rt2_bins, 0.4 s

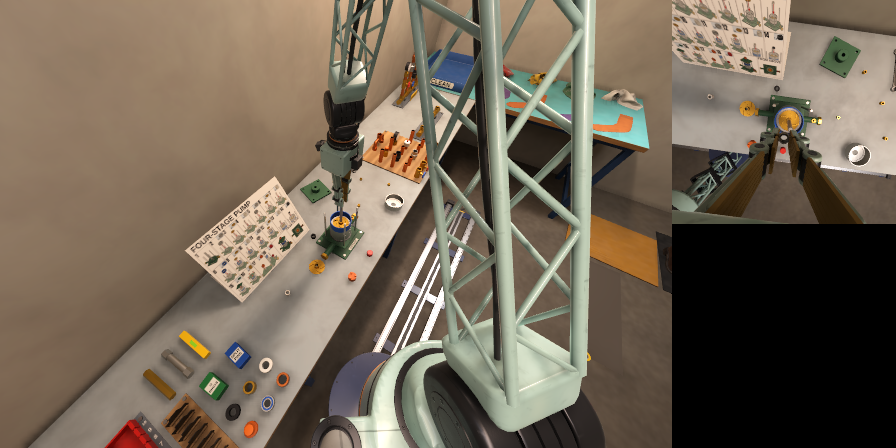R 637 165 1094, -2 0 -100, 82 -58 -1, 18. Base. Head -2 55. Camera 52 207 1762, 58 -2 -82, -4 -100 0

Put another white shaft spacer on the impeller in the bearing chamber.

0 136 127 111 128 128 128 236 128 128 128 128 128
